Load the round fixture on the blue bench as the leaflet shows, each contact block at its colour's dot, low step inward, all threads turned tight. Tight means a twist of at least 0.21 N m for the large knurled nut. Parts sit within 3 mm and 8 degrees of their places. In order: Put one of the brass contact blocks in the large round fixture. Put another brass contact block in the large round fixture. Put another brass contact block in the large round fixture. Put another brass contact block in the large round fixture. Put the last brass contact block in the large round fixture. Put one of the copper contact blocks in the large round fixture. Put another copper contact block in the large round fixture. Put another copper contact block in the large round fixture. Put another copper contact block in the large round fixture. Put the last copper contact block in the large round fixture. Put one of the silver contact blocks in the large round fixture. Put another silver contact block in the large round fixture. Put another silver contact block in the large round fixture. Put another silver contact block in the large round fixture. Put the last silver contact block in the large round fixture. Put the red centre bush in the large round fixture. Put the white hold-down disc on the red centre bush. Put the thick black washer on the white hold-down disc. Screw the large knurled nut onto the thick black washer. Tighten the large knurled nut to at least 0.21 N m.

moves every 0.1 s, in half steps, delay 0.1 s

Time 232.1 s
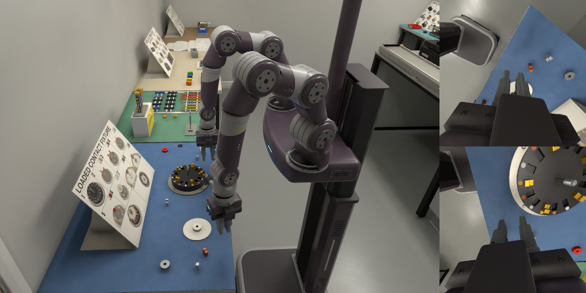C534 R488701528500600499401500485026e505576529 L502691418501600500407501463014e520566426

R529516567502488501500
R518518540
R506514519
R500506506
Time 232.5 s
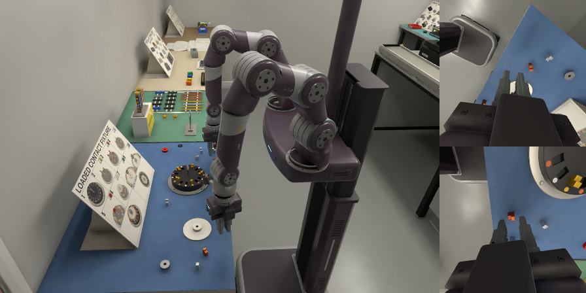C534 R493705540500600500403500477026e503578540 L502691418500600500407501463014e520566426

hold
hold
hold
hold
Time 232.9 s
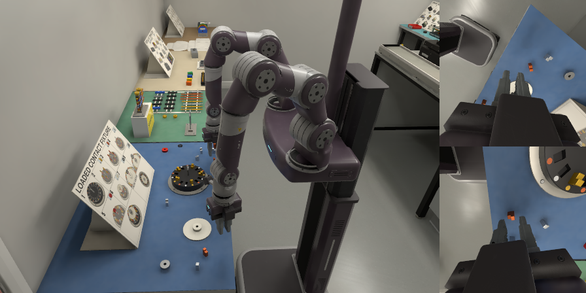C534 R493706540500600500403500477026e503579541 L502691418500600500407501463014e520566426

R502512501500498500500
R502524501
R502526501
R502520501
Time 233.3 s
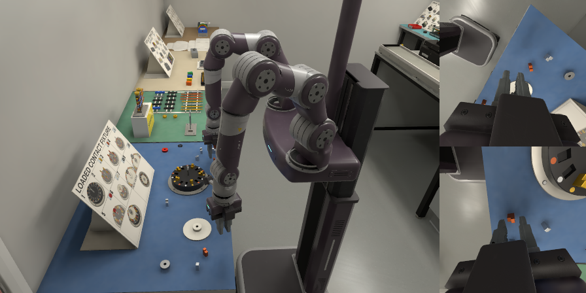C534 R493709540500600500403500476026e502582541 L502691418500600500407501463014e520566426

R502514501
R502510501
hold
hold
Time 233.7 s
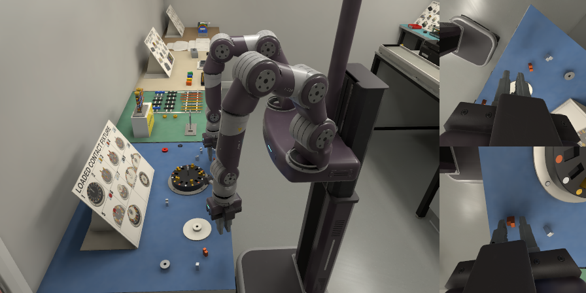C534 R493713540500600500403500477026e502586541 L502691418500600500407501463014e520566426

hold
R502498501500500500474
hold
hold
hold
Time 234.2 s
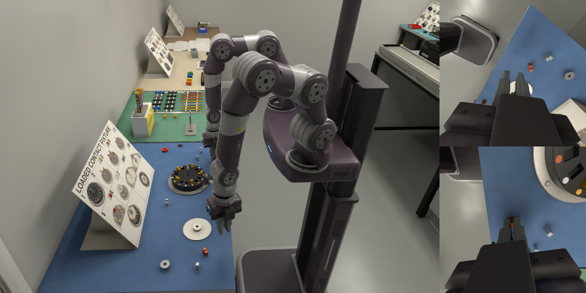C534 R493712540500600500403500477007e502586541 L502691418501600500407501463014e520566426

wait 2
R489482494500512500500
R476464485500526500500
R462456474500552500500
R454456467500576500500
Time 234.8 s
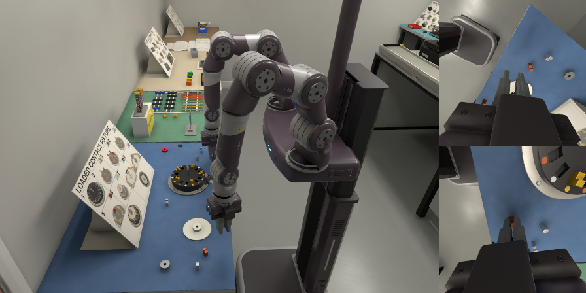C534 R490709539500600500401500486007e503583539 L502691418501600500407501463014e520566426

R452460466500586500500
R452464468500588500500
R455466470500590500500
R455468472500590500500
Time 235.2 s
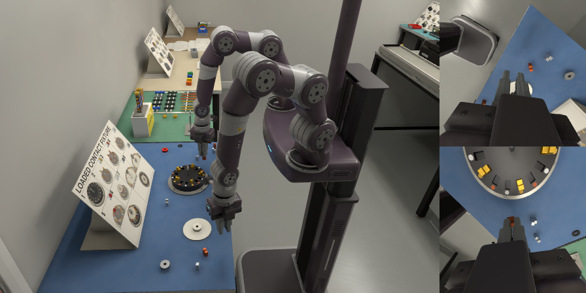C534 R480700532500600501411500545007e504577535 L502691418501600500407501463014e520566426

R452470468500590500500
R450476468499586502500
R455496472499576502500
R466520477499562502500
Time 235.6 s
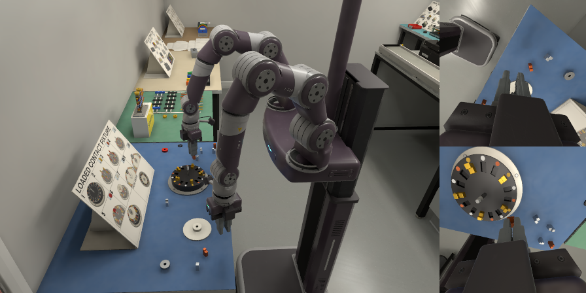C534 R469694525500600501457499590007e503576531 L502691418500600500407500463014e520566426

R481532487499538502500
R495530496499516502500
R502518501
hold
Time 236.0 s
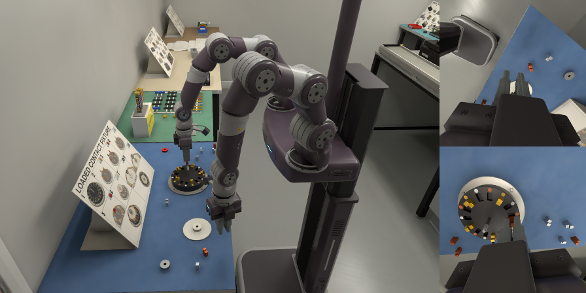C534 R464700522500600500487500599007e500582529 L502691418501600500407501463014e520566426

hold
hold
hold
R501504503
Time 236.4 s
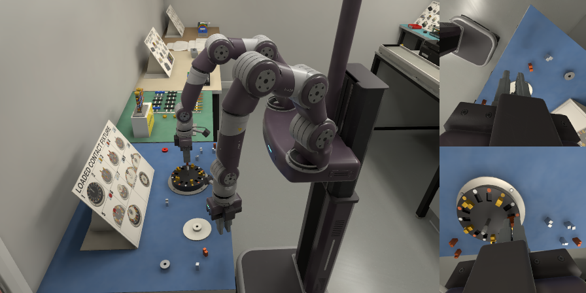C534 R464701522500600500487500599007e499583529 L502691418500600500407501463014e520566426

R501508503
R501508503
R502506501
R502506501
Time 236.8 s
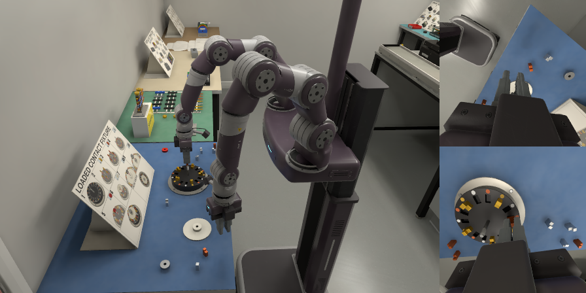C534 R464702522500600500487500599007e499584529 L502691418501600500407501463014e520566426

R502506501
R504506501
R504508501
R502510501
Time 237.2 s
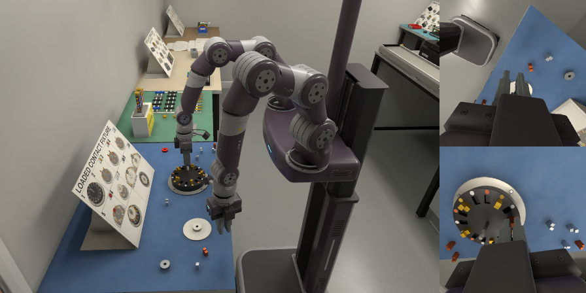C534 R464704522500600500487500599007e498585529 L502691418500600500407501463014e520566426

R499510502
hold
R502500501
hold
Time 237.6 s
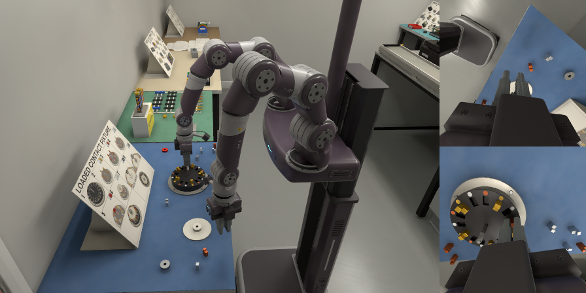C534 R464706522500600500487500599007e497587529 L502691418500600500407501463014e520566426

hold
R502498501498500499510
R502498501498500499507
R501498503500500500500
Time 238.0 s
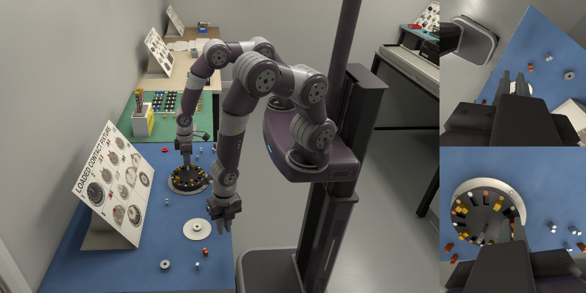C534 R464706522500600500487500599017e497587529 L502691418501600500407501463014e520566426

hold
R504496501500500500512
R506484506
R511470517
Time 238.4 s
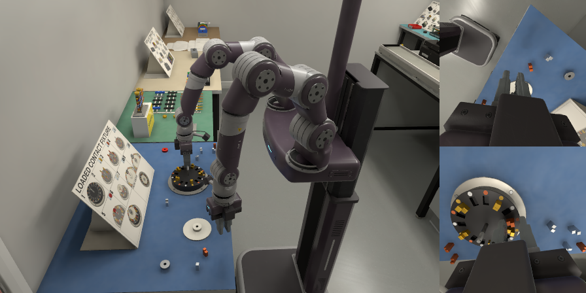C534 R464705522500600500487500599026e497587529 L502691418501600500407501463014e520566426

R525466543500498500500
R543474570500496500500
R556484589500496500500
R559492597500494500500
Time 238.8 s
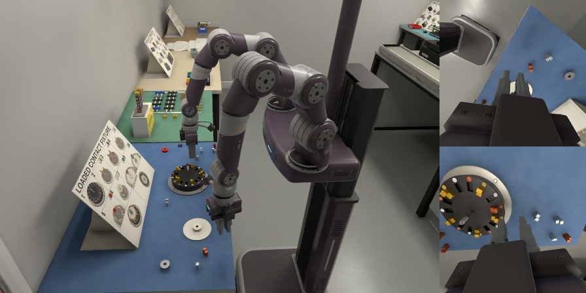C534 R471699533499600500485500599026e501580535 L502691418501600500407501463014e520566426

R563496600501492498500
R563500600501492498500
R561502599503494499500
R559506597503494499500
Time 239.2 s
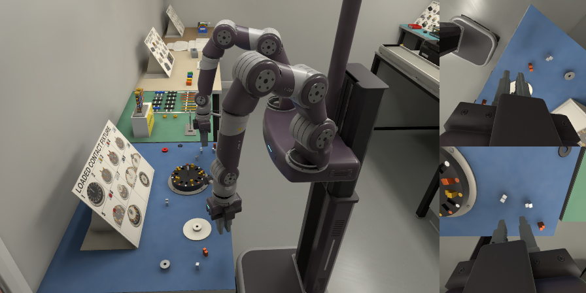C534 R483699554500600499480501598026e506576549 L502691418501600500407501463014e520566426

R551514584503494499500
R543524566
R527528539501498498500
R511526517
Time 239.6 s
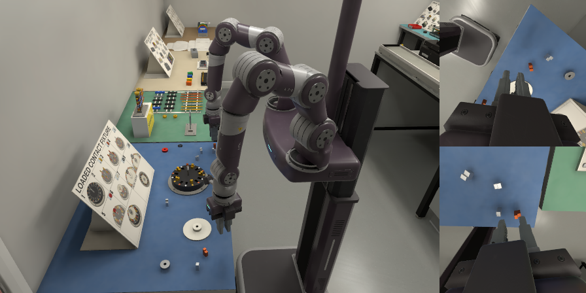C534 R493703570500600500477500597026e509577563 L502691418500600500407501463014e520566426

R505516504
R504504501502500501500
hold
hold
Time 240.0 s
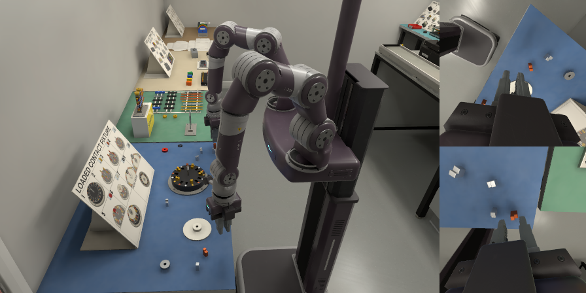C534 R494706571500600500477500597026e508580565 L502691418501600500407501463014e520566426

R503510499
R501522498
R500526500
R502522501
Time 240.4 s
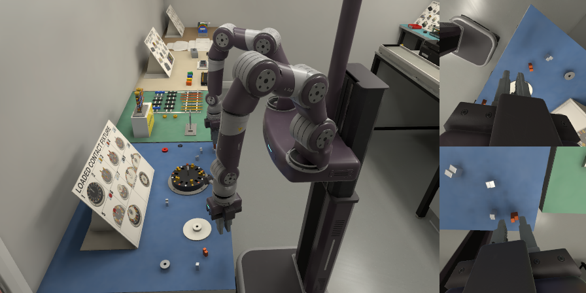C534 R494709571500600500477500597026e507583565 L502691418500600500407500463014e520566426

R503516499
R502508501
R503504499
hold
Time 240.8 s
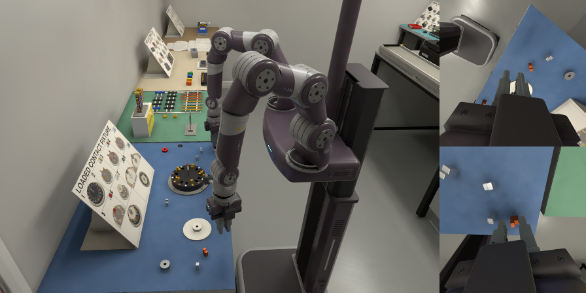C534 R494712571500600500477500597026e505586566 L502691418500600500407500463014e520566426

hold
R502498501500500500474
hold
hold
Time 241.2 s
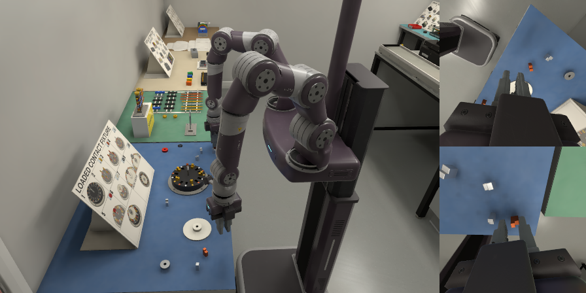C534 R494713571500600500477500597009e505586566 L502691418501600500407501463014e520566426

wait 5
R503498499
hold
hold
hold
R503478499500502500500
R499454496500504500500
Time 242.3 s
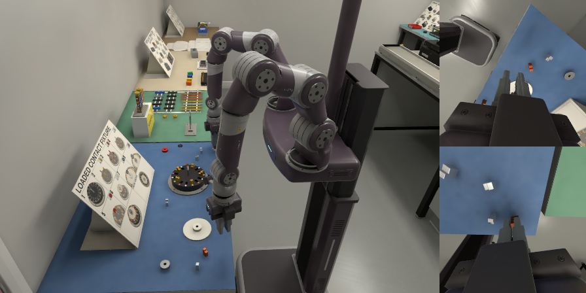C534 R494712571500600500477500597007e505586566 L502691418501600500407501463014e520566426

R491434476500510500500
R482426454500516500500
R468434427500520500500
R460448408498524499500
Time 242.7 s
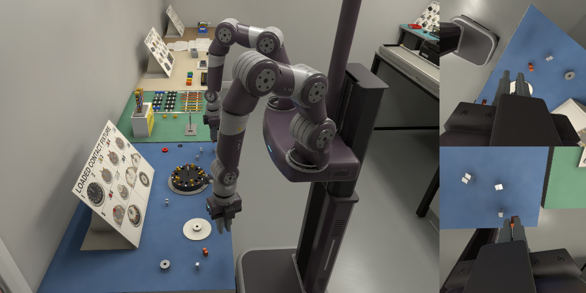C534 R492700566500600501484499599007e509575560 L502691418501600500407500463014e520566426

R455462398498526499500
R452472394498528499500
R453476392497530501500
R453478392497530501500
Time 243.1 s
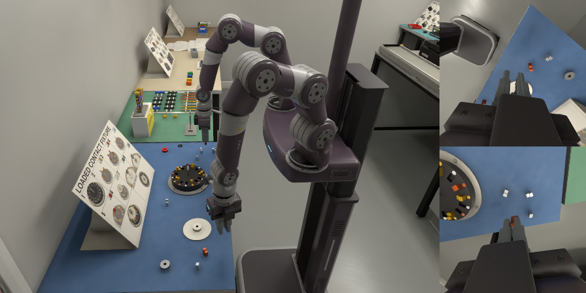C534 R482691545501600501503499600007e509570544 L502691418501600500407501463014e520566426

R453482392497530501500
R453486392497530501500
R453490392497528501500
R453496392497528501500
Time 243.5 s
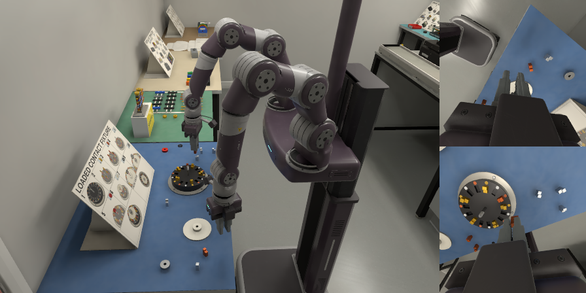C534 R472688522500600501525499597007e508571530 L502691418500600500407500463014e520566426

R453508397497524501500
R459522405497522501500
R471542433499518502500
R483558462499512502500
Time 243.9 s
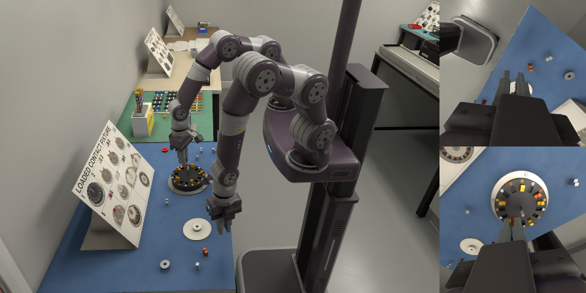C534 R462689501501600501543499590007e503579517 L502691418500600500407500463014e520566426

R493552483497506501500
R499536496
R502518501
R501504503499502502500
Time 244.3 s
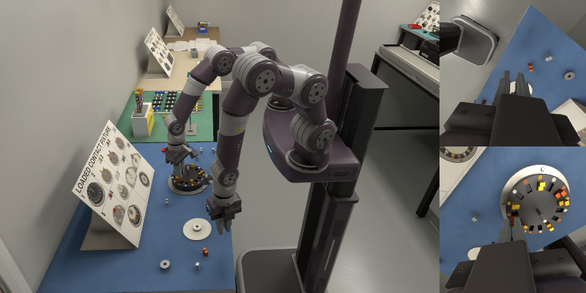C534 R459700495501600500548499588007e500588513 L502691418500600500407501463014e520566426

hold
hold
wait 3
R501498503
hold
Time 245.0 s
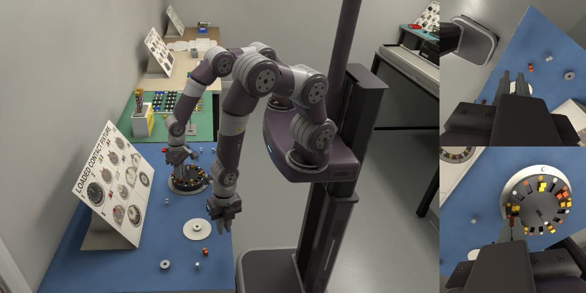C534 R459701495500600500548500587007e500589513 L502691418501600500407501463014e520566426

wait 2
R503504503
R503508503
R503508503
R501506503
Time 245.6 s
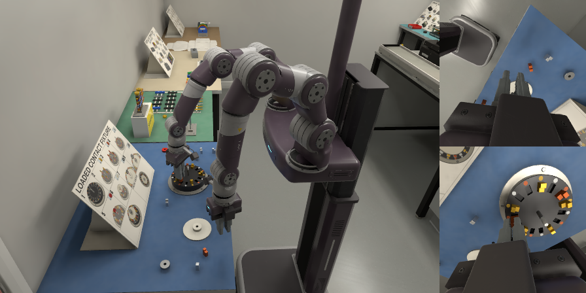C534 R459702496500600500548500587007e499590513 L502691418500600500407501463014e520566426

R502506501
R502506501
R504506501
R503508503
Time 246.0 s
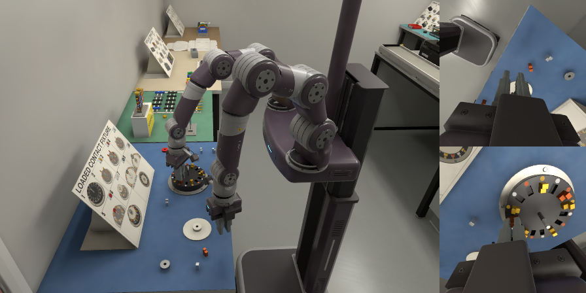C534 R459704495500600500548500587007e499591513 L502691418500600500407501463014e520566426

R501510503
R501510503
hold
hold
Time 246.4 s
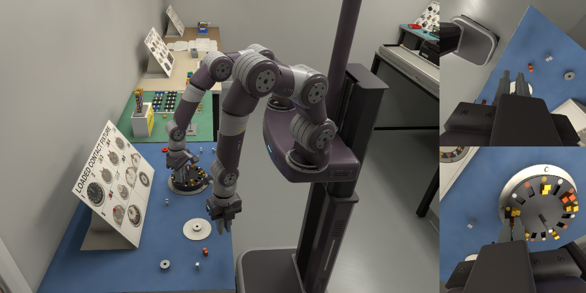C534 R459706496500600500548500587007e498593513 L502691418501600500407501463014e520566426

hold
R501498503500500500510
R501498503500500500507
hold
R504498501
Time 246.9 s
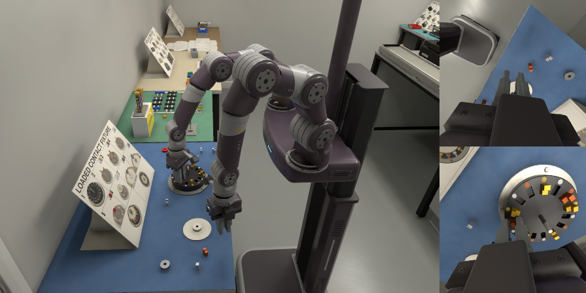C534 R459706496500600500548500587014e498593513 L502691418500600500407501463014e520566426

R505486504 L494502500499510502512
R506462506 L479510499499528502500
R516438520 L468518500500550500500
R535420544 L464522500500568500500
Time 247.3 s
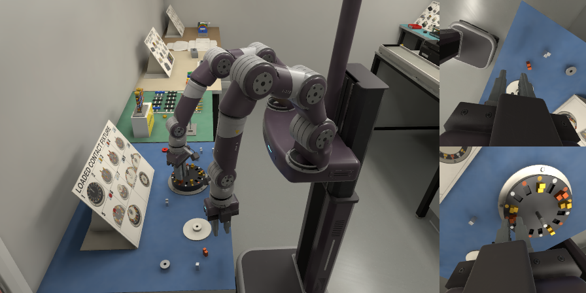C534 R460701496500600500548500587014e499590514 L499693417500600500403500476026e519568426

R556424570 L466522499500578500500
R570440590 L470522500497582501500
R580464600 L472526501497582501500
R582480605 L472530501499582502500
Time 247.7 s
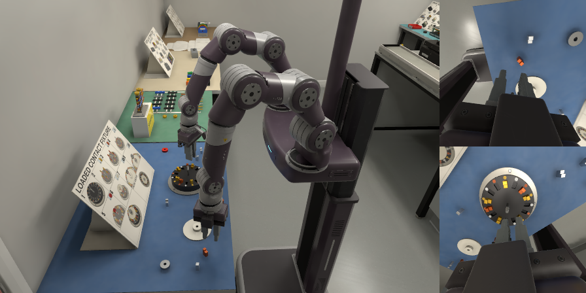C534 R472687512499600499548501588014e508573523 L492698417501600500406500534026e513574425

R582494605 L477532498500568500500
R582502605 L485530499500544500500
R583508603 L494520500499520502500
R585512604 L500508500499506502500
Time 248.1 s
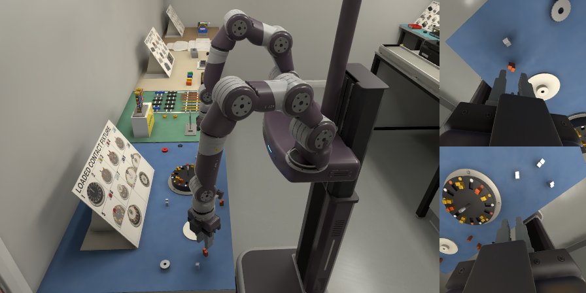C534 R489686534499600499548501588014e515564535 L487705417501600501428500570026e508581425

R580516598
R571518588
R558516571
R539510547
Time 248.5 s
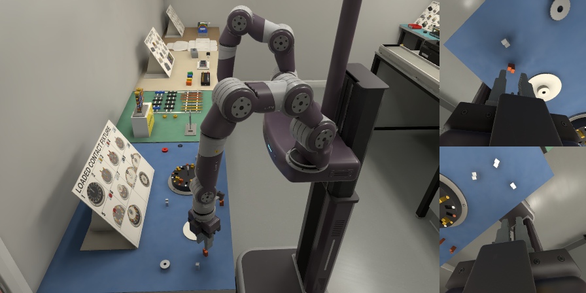C534 R504689553499600500548501587014e519564549 L487706417500600500429500570026e507582424

R522506527e512506521
Re512504508
hold
R502496501
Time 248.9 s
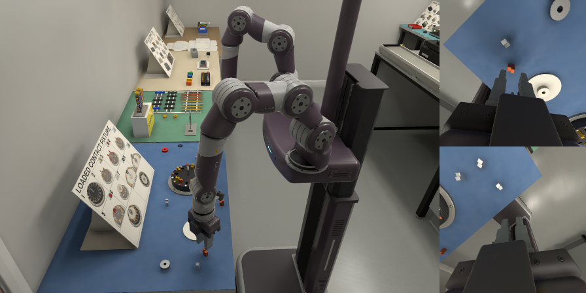C534 R508691558500600500548500587014e520565555 L487706417500600500429500570026e508582424

hold
hold
L502510501500502500500
L502524501500504500500
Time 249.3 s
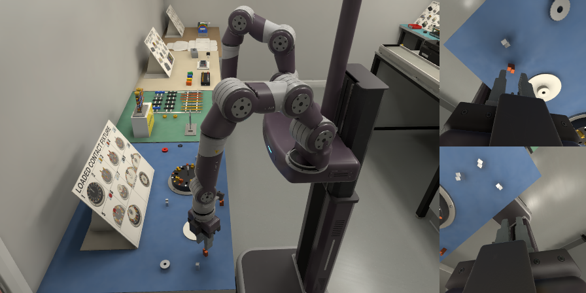C534 R508691558500600500548500588014e521565554 L487706417500600500429500570026e508582424

L502526501500504500500
L500522500499504502500
L500516500
L502508501
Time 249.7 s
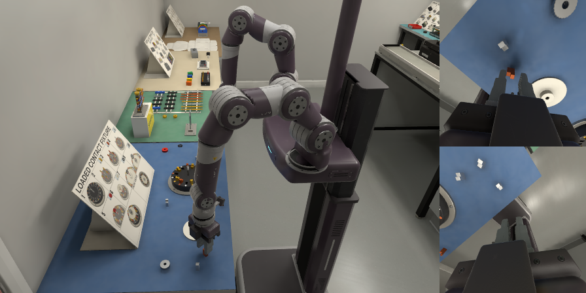C534 R508691558500600500548500587014e521565554 L487712417500600500431500573026e506587424

L502504501
hold
L503498499
L503498499500500500474
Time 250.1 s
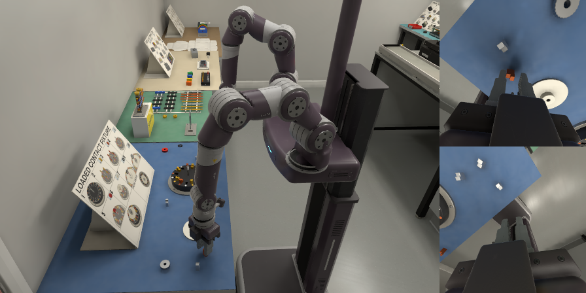C534 R508691558500600500548500587014e521565554 L487713417500600500431500573026e505588423

L502498501
hold
hold
hold
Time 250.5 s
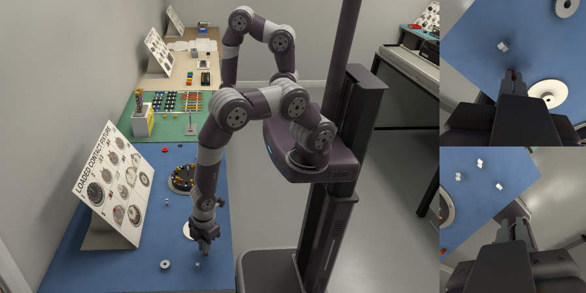C534 R508691558500600500548500587014e521565554 L487713417500600500431500573007e505588423

hold
hold
hold
L503498499
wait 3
L499480510
L493464525500496500500
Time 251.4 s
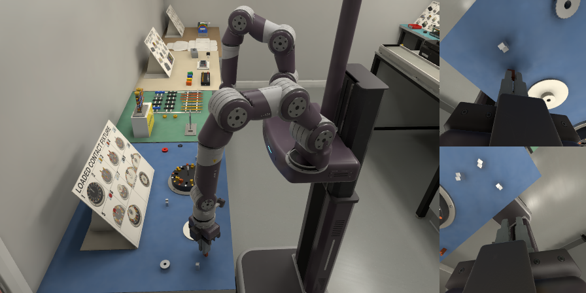C534 R508691558500600500548500587014e521565554 L487713416500600500431500573007e505588423

L480458559500492500500
L469460589500486500500
L463466608502482501500
L462472616503480499500
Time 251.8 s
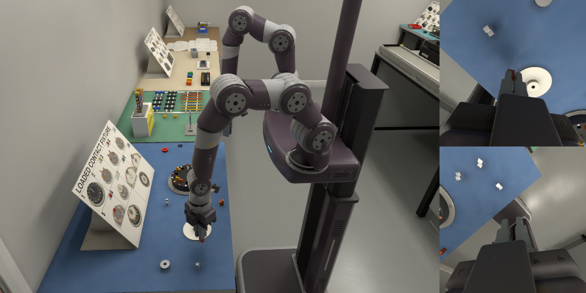C534 R508691558500600501548500587014e521565554 L483705427500600499427501568007e505581433

L461474618503478499500
L460476615504478501500
L460478615504476501500
L462478616502474501500
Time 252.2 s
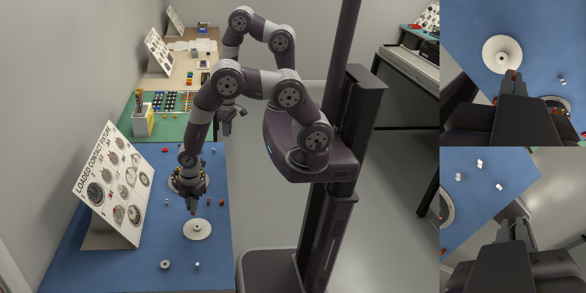C534 R508691558500600500548500587014e521565554 L474699452500600499417501556007e504579451

L459478617502474501500
L459482617504476501500
L461484618504476501500
L462486616504478501500
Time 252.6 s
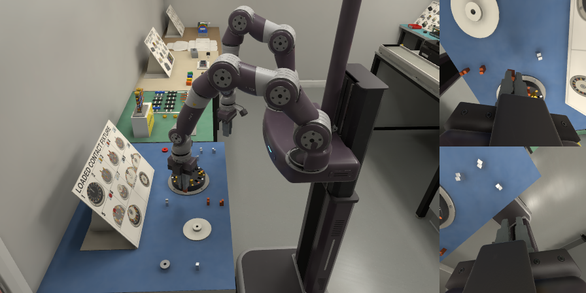C534 R508691558500600500548500587014e521565554 L465695477500600499408501539007e504581466

L460490615502478501500
L462496610502480501500
L468512593502486501500
L477528566504490501500
